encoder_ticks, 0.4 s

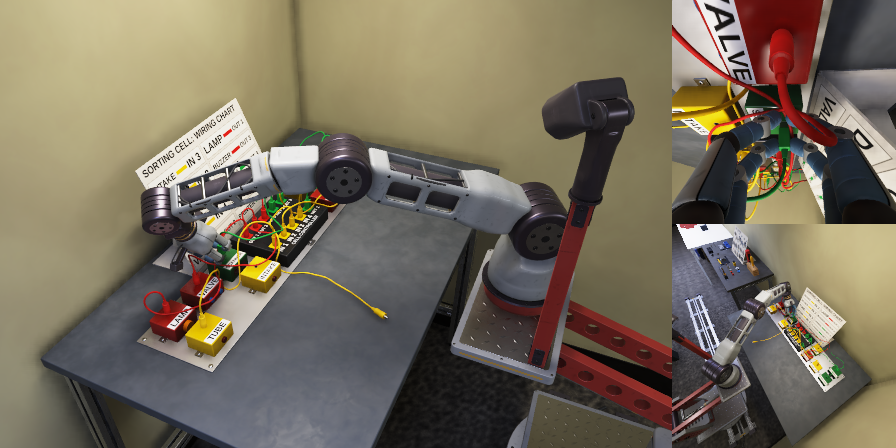R joints -27 65 44 -29 88 32, 987 209 72, -1 -54 -84, 100 0 -1, 4, tips 19 -10 147, 18 10 147, -18 12 147, -18 -12 147. Torso joints 345. Base. Camera 270 1028 930, 35 -72 -60, -91 -42 -2
1744,2788,2551,1721,3050,2412,4,19,-10,147,18,10,147,-18,12,147,-18,-12,147,345,0,0,2048

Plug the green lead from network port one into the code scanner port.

1748,2779,2567,1735,3033,2413,5,18,-11,146,18,10,147,-18,-16,132,-18,15,133,345,0,0,2048
